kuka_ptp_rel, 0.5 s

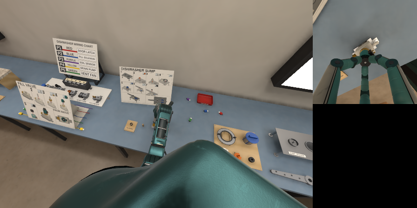R joints 60 17 85 16 -66 156, 332 -384 937, -1 1 -100, -79 61 1, 19, tips 0 -18 151, 17 10 151, -15 8 151. Torso joints 831. Base. Head -49 54. Camera 79 -54 1716, 38 -44 -81, -75 -66 0

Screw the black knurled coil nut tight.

PTP_REL {A1 -0.67, A2 -0.20, A3 0.31, A4 -2.45, A5 0.72, A6 3.29}
GRIP(0.0)
SET_thumb({thumb_x 0.0, thumb_y -19.6, thumb_z 14.7})
SET_index({index_x 24.8, index_y 14.9, index_z 24.3})
SET_middle({middle_x -24.1, middle_y 14.5, middle_z 25.3})
